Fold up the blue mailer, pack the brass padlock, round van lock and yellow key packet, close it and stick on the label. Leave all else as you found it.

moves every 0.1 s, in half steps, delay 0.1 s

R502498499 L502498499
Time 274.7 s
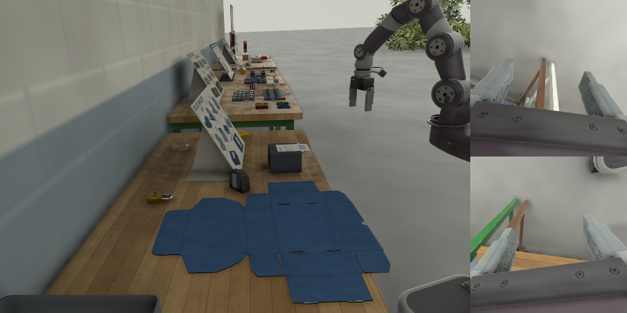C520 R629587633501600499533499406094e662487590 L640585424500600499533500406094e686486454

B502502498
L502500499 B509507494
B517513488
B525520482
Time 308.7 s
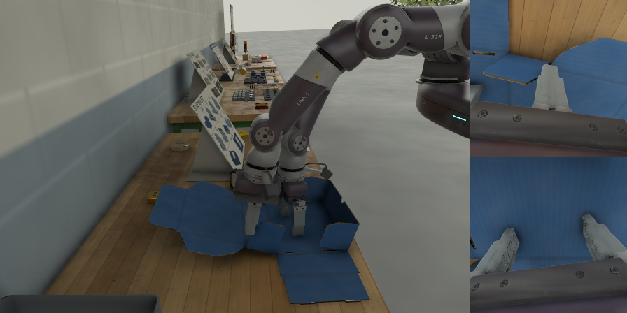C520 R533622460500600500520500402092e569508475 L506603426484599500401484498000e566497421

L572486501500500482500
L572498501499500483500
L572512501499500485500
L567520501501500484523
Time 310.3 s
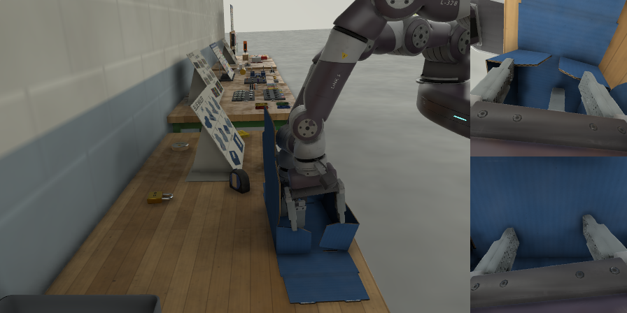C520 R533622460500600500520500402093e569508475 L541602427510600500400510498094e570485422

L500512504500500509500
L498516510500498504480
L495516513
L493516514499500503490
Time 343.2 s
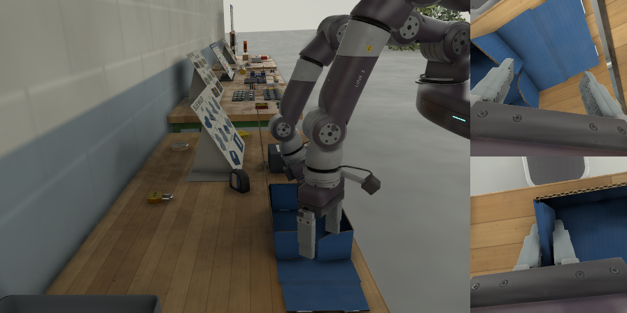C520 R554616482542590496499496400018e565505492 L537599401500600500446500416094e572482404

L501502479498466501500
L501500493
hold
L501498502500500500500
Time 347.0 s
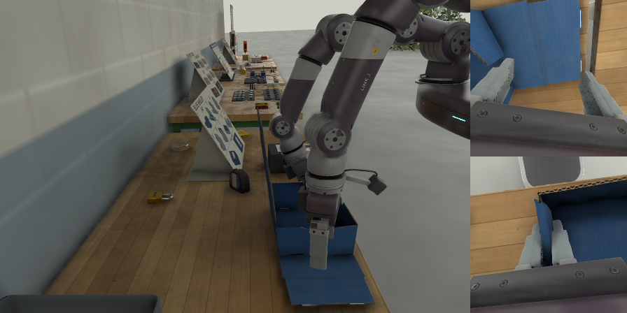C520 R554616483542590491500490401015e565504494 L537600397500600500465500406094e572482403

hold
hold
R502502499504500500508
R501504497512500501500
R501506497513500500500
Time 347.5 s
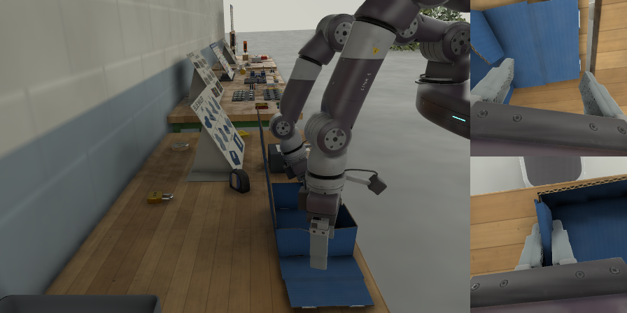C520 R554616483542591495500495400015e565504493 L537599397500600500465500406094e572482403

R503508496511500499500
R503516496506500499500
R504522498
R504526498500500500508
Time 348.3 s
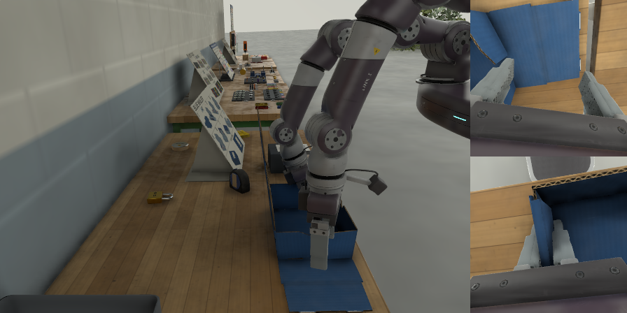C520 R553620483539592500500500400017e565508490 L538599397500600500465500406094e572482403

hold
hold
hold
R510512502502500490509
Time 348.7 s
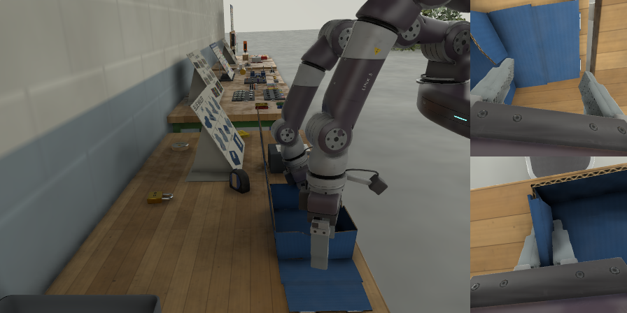C520 R553620483538593500500500400016e565507490 L538599397500600500465500406094e572483403

R510508502
R510502502
R509498500
R509498500
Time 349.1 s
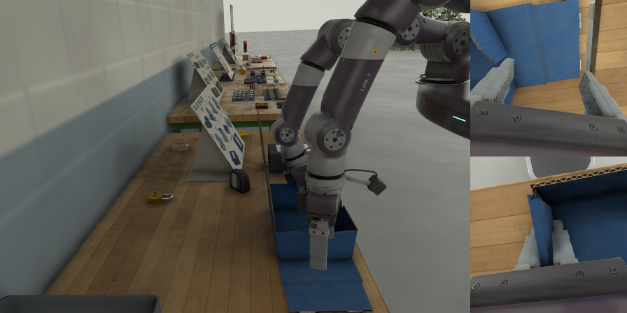C520 R553620483539592500500500400016e565507490 L537600397500600500465500406094e572482403

hold
hold
R507502501501498493490
hold
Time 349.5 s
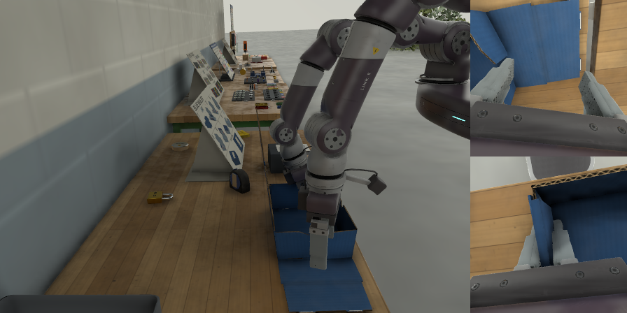C520 R553619483540592500500500400015e565507490 L537599397500600500465500406094e572482403

R507502501502500495493
R507502501502500495493
R507500501502500495493
R507500501502500495493
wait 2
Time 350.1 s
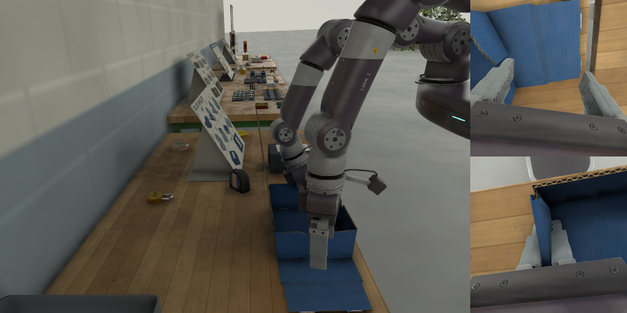C520 R553619483540592500500500400013e565507490 L537599397500600500465500406094e572482403

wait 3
R505502502500498496500
hold
hold
R507506501500500496508 L504526489504474498500
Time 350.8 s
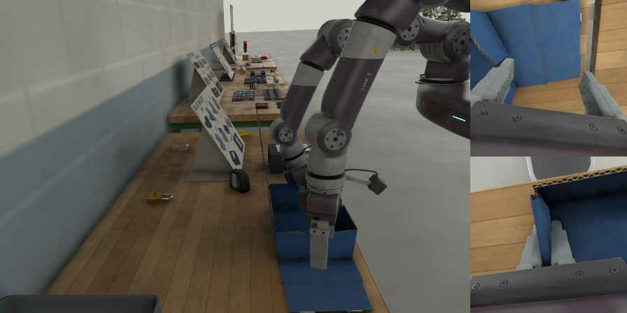C520 R553619483540592500500500400013e565507490 L537599397500600500465500406094e572482403

R507510501 L506554480508450498500
R507514501 L505566478508454498500
R507516501 L503568483506470499500
R507522501 L502560490503484501500
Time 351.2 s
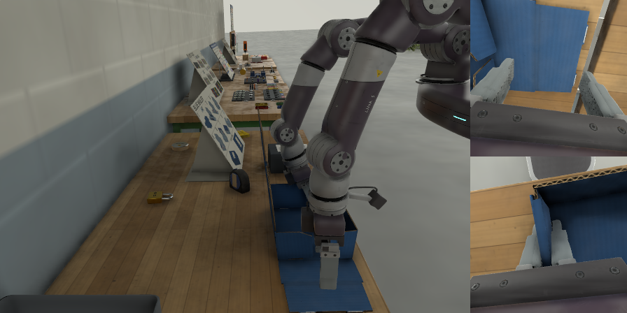C520 R553620483539592500500500400014e565507490 L538609394501600505491505401094e570491398

R507524501501500493508 L500548496
L499534498
L498520501
R510520502
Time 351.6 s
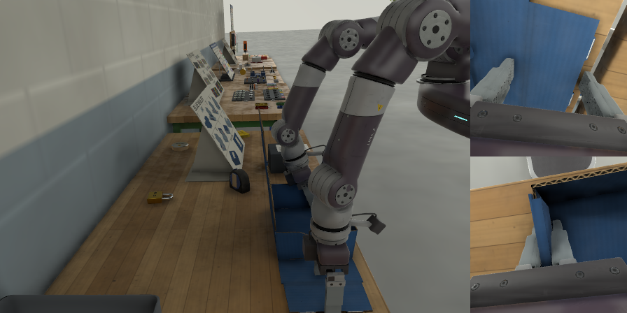C520 R553620483538593501500501400014e565508490 L539620392501600506498506400094e568501396

hold
L498504501
R512518501498500487500
hold
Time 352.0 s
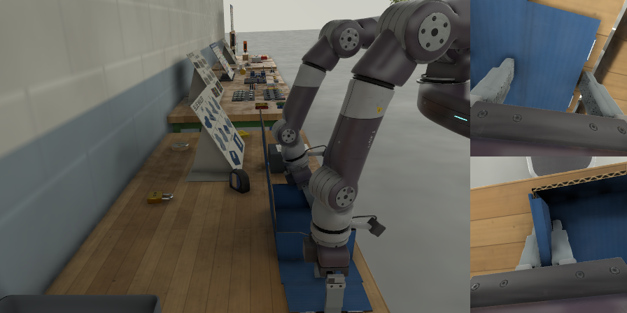C520 R553621483537593501500501400014e565508490 L539621392500600505498505400094e568502396

R512518501
hold
hold
R512514501500500487490 L503502505
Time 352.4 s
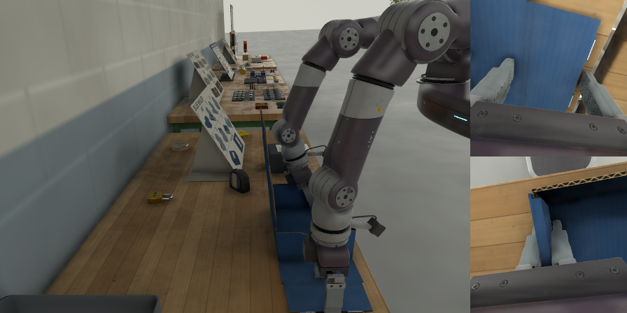C520 R553621483537593500500500400014e565508490 L539621392500600505498505400094e568502396

R512512501 L506498508502500499500
L507498510
L502498508
L501498506
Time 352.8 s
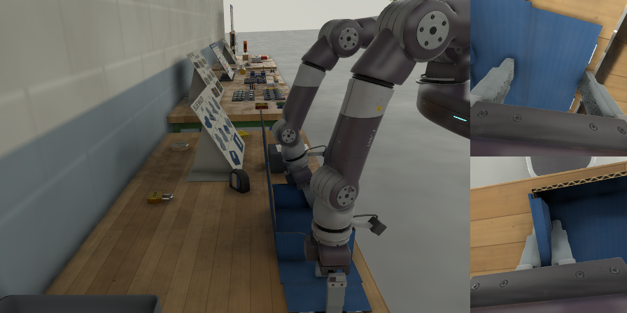C520 R553621483537593500500501400013e566507490 L540621393500600505498505400094e568501396

R512512501 L500498509
L501494511
L501490511
L501480511
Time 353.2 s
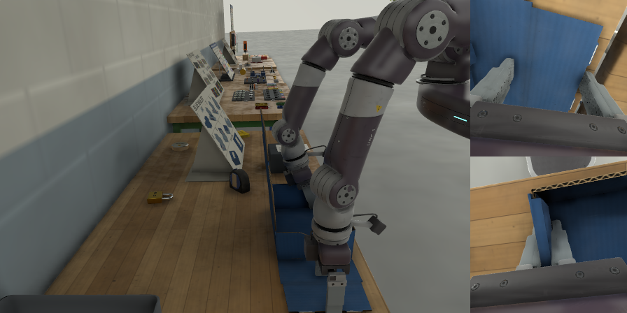C520 R553621483536593500499501400013e565507490 L540620393500600505499505400094e568500397

L500470513
L501466517
L501464521
L502464528
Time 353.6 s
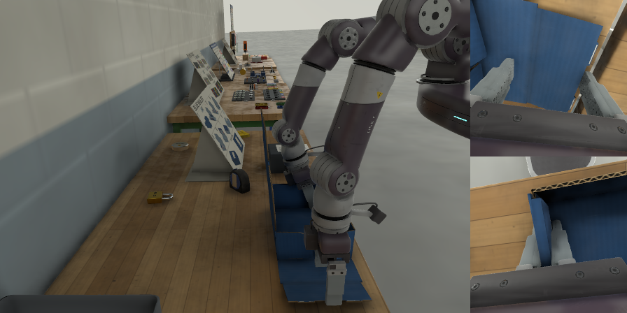C520 R553621483536593500499501400013e565507490 L540615394500600505499505400094e569495398

L502468528
L501482506
L500500482
L499522474
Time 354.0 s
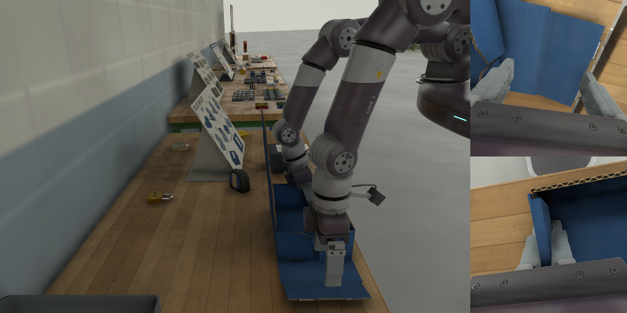C520 R553621483537593500499500400013e566507490 L540608397500600505498505400094e571490399

L500540476504500500500
L499546485
L500544496503500501500
L500526504503500501500
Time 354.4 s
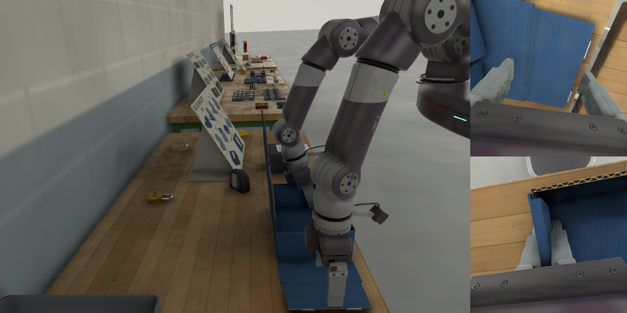C520 R553621483536593500499501400013e566507490 L540617392501600508498508400094e569499395

L500506509
L501500511
L501498511503500501500
L500486513509500500500
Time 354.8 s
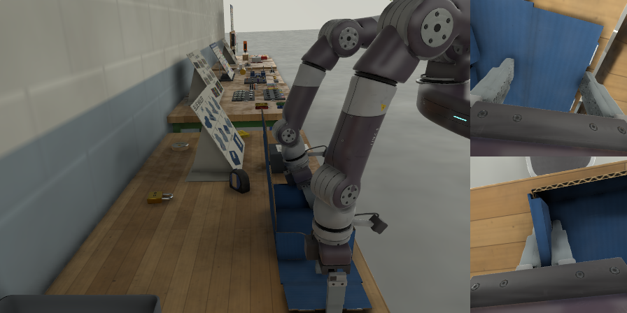C520 R553621483536593500499501400013e566507490 L540620393500600509498509400094e569500395

L501472517513500500500
L501462521517500499500
L502460523519500498500
L501460530519500498500
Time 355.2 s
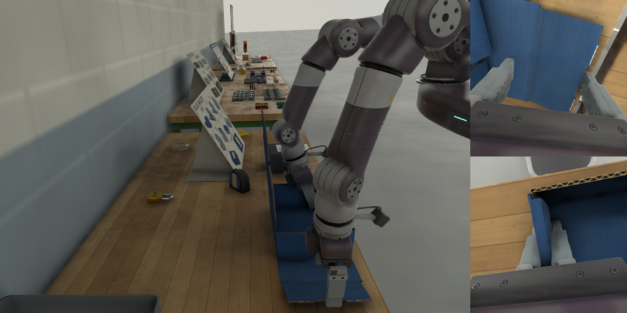C520 R553621483537593500499501400013e565507490 L539613395500598517499517402094e571494393

L503462539515500499500
L504466549511500499500
L503472556
L502484564502500499500
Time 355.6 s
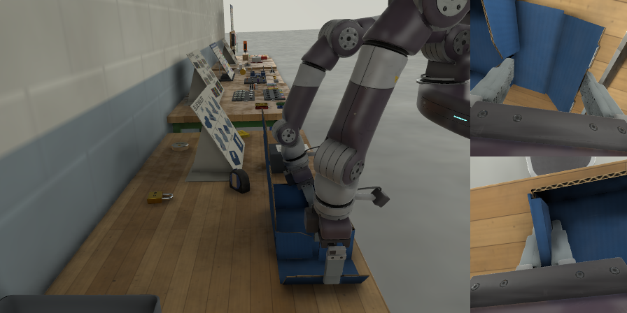C520 R553621483537593500499501400013e566507490 L540605403500597525499525403094e572488397

L501502566497500499500
L501522562493500499500
L503538556491500500500
L501546544487500500500
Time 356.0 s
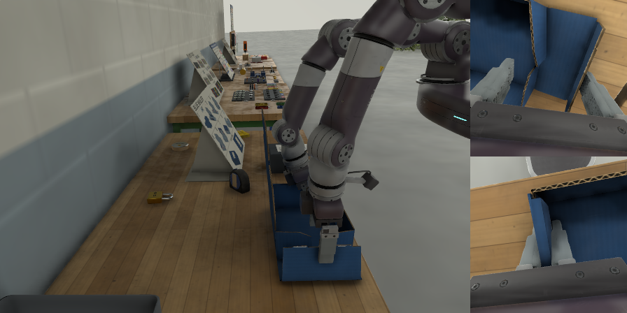C520 R553621483536593500499501400013e566507490 L540606414500598521499521402094e571488406

L500546533487500500500
L501538521492500502500
L500524509
L500500487504500500500
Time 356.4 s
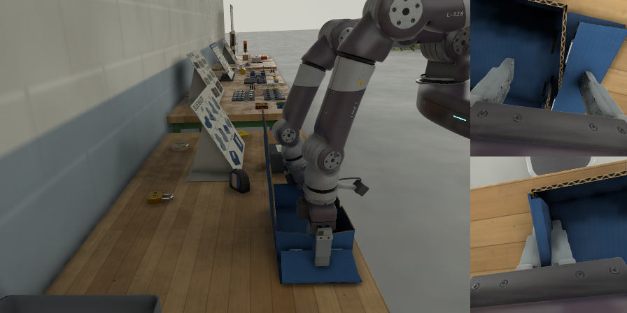C520 R553621483536593500499501400013e566507490 L540616422500599511499511401094e568496415

L500480467509500500500
L500480453504500498500
L499492447495500498500
L499514461489500501500
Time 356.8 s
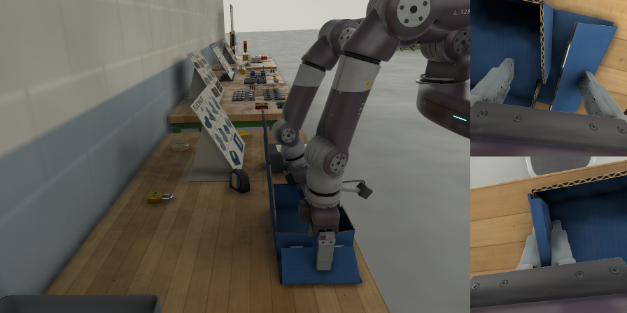C520 R553621483536593500499501400013e566507490 L540613414500599513499513401094e569493408

L498532477487500502500
L499534489491500500500
L501526497
L500514504
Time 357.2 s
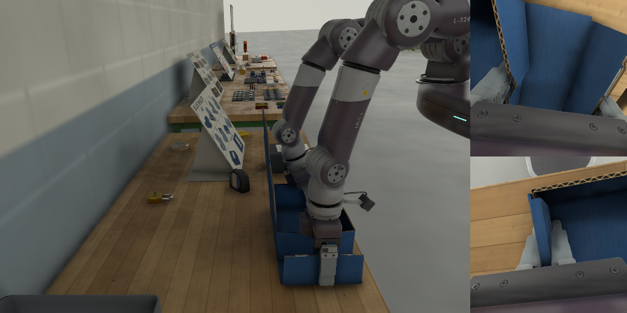C520 R553621483536593500499500400013e566507490 L540619410500600507499507400094e567499408

L500504509
L499500512
L501500511
hold
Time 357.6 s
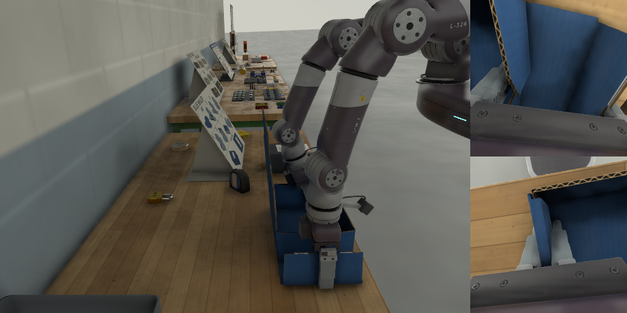C520 R553621483536593500499501400013e565507490 L540620411500600506499506400094e567499409

hold
L499498507
hold
hold
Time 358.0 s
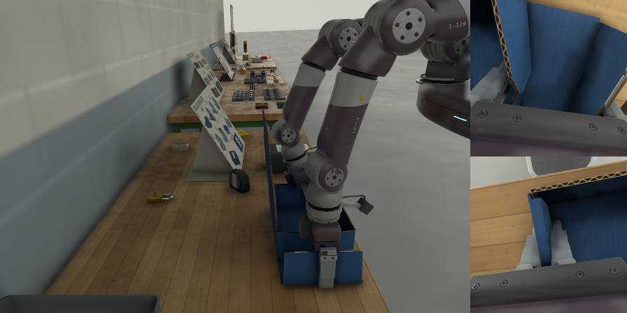C520 R553621483536593500499501400013e566507490 L540620411500600506499506400094e567499410

hold
R512508501 L494498505
R512506501 L488496503
R512506501 L491490504504500500500
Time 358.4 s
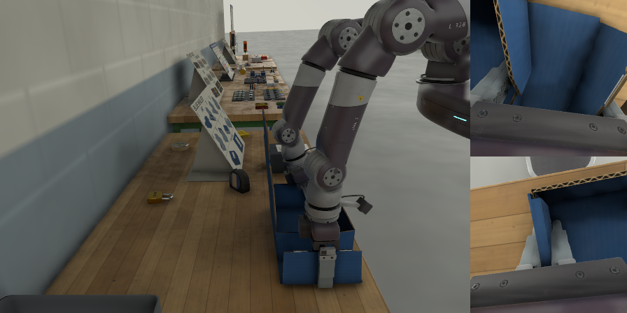C520 R553621483537593500499501400013e566507490 L539620411501600506499506400094e567499410

L495484504509500500500
L499474507516500501500
L499464507521500503500
L499456512526500503500
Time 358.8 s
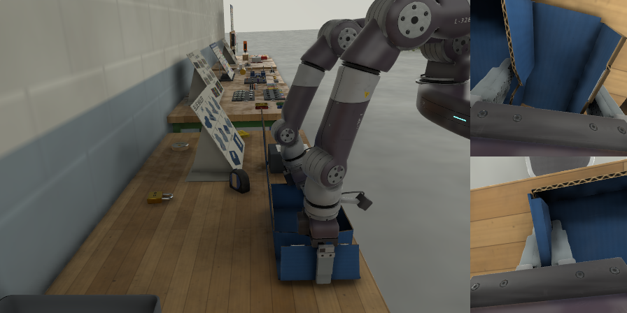C520 R552620483537593500498500400013e565507490 L539616412500599514499514401094e568497407

L499452516528500502500
L500460529521500503500
L501466539514500502500
L502466550521498501500
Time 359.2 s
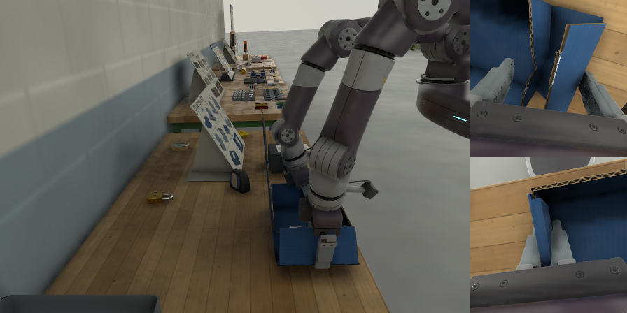C520 R552621483537593500498501400013e565507491 L538605415497595530499530405094e572489403

L501468557535498503500
L502472559549500501500
L501480557555500500491
L500500538540498501500
